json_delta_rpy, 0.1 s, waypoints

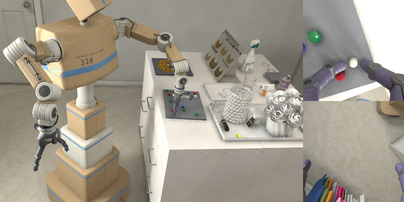R 405 -526 175, 0 0 -100, 0 100 0, 126, tips 0 -74 146, 0 74 147. L 490 281 31, 0 0 -100, 36 -93 0, 20, tips 0 19 146, 0 -18 146. Base. Camera 1188 -994 1071, -47 68 -56, 78 62 9

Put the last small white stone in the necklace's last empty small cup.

{"right": {"position": {"x": 0.1, "y": 0.7, "z": 0.2}, "rotation": {"roll": -0.1, "pitch": -0.1, "yaw": 0.0}}, "left": {"position": {"x": 0.2, "y": -0.3, "z": -4.0}, "rotation": {"roll": 0.1, "pitch": -0.1, "yaw": 0.5}, "thumb": {"thumb_x": 0.0, "thumb_y": -0.2, "thumb_z": -0.2}, "index": {"index_x": 0.0, "index_y": -0.1, "index_z": -0.1}}}
